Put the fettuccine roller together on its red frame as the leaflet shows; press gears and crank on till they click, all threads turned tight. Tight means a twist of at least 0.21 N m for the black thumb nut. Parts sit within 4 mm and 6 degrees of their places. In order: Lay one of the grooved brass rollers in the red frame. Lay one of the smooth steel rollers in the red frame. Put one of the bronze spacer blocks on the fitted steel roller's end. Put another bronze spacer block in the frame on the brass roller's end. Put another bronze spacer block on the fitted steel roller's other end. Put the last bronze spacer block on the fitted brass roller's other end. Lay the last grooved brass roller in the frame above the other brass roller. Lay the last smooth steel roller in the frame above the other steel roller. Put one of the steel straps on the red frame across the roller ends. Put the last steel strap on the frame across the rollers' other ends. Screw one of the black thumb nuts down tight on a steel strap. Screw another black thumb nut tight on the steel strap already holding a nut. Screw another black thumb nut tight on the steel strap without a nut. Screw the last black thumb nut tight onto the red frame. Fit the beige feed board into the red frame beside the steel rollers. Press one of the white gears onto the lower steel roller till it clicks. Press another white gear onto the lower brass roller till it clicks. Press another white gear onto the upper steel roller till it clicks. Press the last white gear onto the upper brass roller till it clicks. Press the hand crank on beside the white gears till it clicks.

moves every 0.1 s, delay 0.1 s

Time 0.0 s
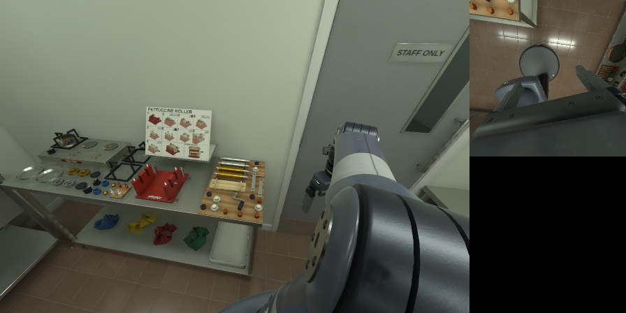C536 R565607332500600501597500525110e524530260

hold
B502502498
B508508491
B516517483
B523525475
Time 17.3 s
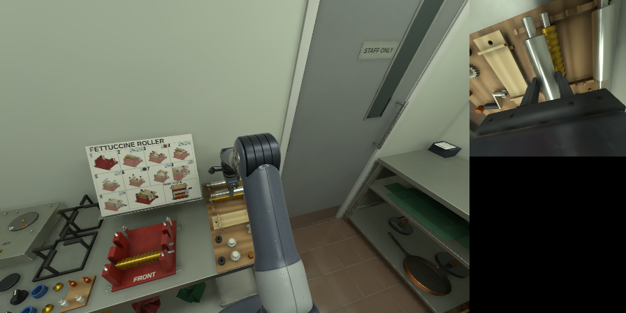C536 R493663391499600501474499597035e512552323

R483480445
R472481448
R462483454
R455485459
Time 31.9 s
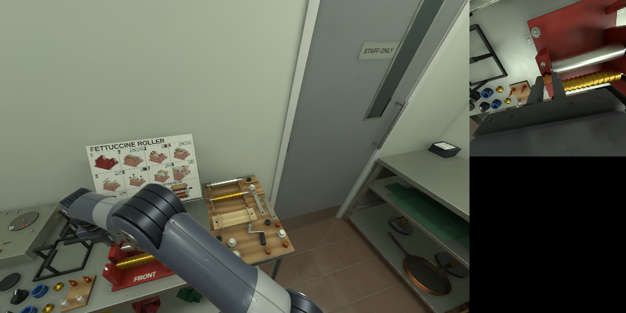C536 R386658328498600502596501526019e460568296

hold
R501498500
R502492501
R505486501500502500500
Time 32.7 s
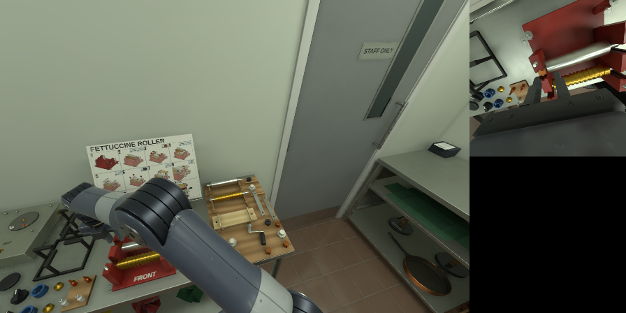C536 R394652330499600502599501517028e468560296

R559497512500520500500
R562500512500521500500
R564501513500521500500
R564502513500521500500
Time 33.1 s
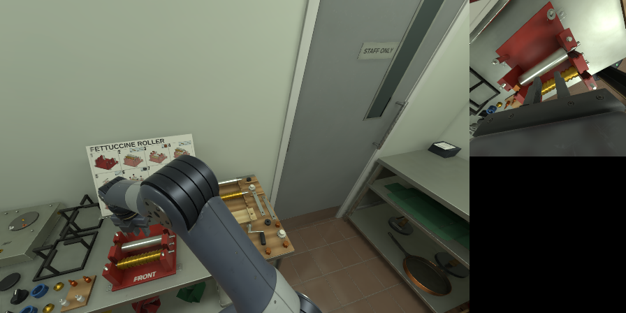C536 R419652335499600502599502487028e483548296

R564503513500522499500
R563504513499522499500
R563505513500521500500
R563506513500521500500
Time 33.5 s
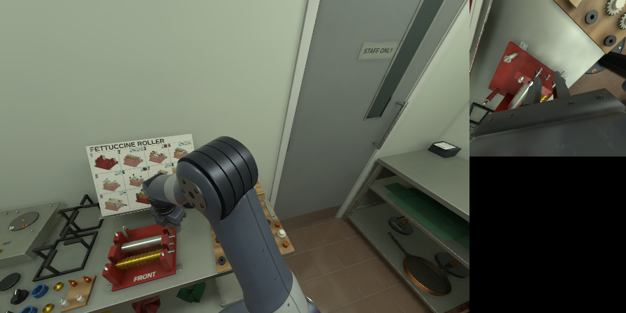C536 R446654342499600501589501455028e497541297

R563506513500521500500
R564506514500522499500
R563507513500521499500
R563508513500521500500
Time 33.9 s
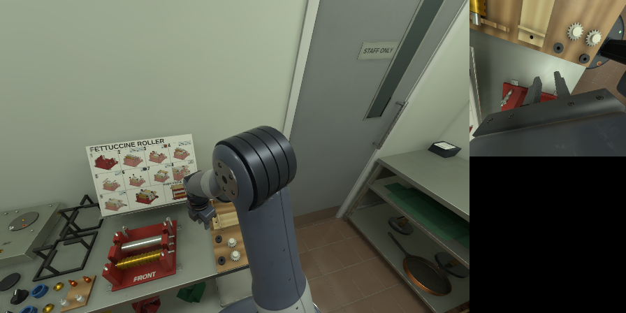C536 R474656348499600501570501429028e509538298

R562508513500521500500
R562508514500522499500
R563509514500522499500
R563510514500521500500
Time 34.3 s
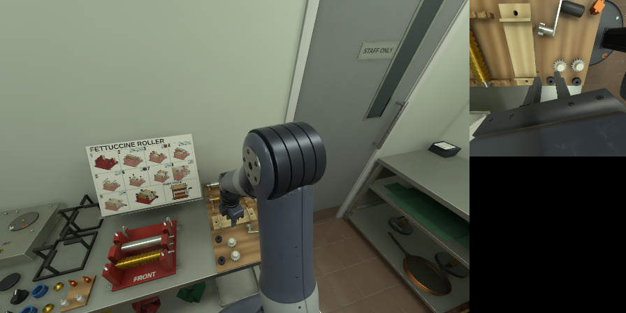C536 R501660354499600501543501410028e519537301

R562511514500521500500
R562512514500522499500
R561514514500521499500
R558515513500520499500
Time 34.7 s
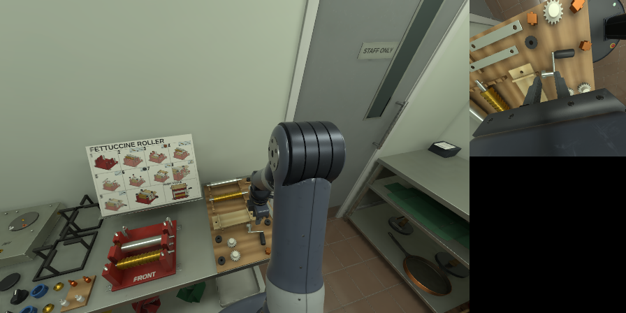C536 R528665360499600501512501401028e530540309

R548515511501517499500
R537515509501513499500
R523514506500508500500
R511513503500505500500
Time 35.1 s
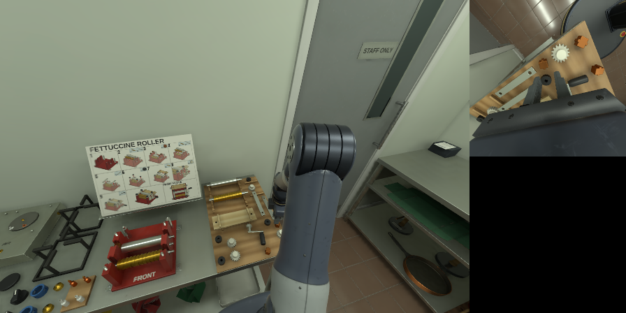C536 R547672364499600501489501401028e538545315

R504508501
R501503500
hold
hold
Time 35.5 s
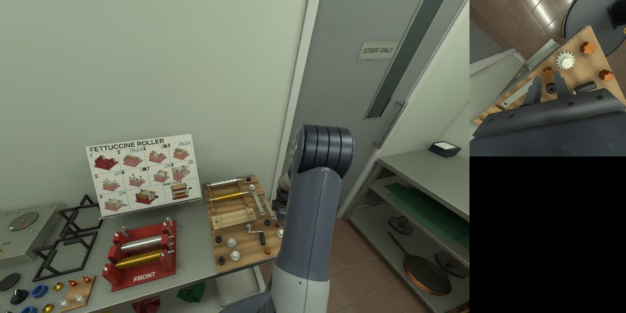C536 R548675364500600501486501401028e539546317

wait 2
R499499500
R498500500
R499500500
hold
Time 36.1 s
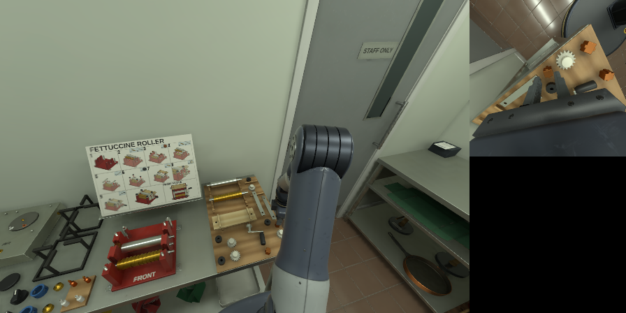C536 R548675364500600501486501401028e539546317

hold
R500505499500499500500
R500511499500498500500
R500514499
R500512499500500500484
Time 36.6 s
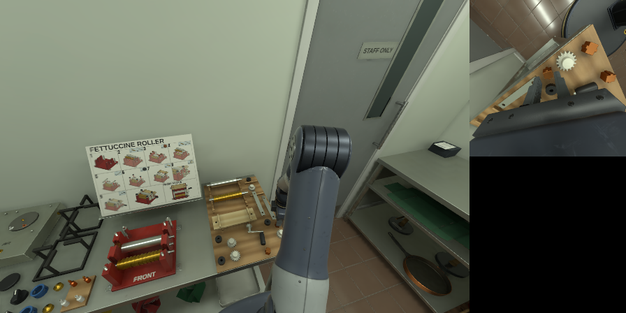C536 R548678364500600501488501401028e539548320

R500507500
hold
hold
hold
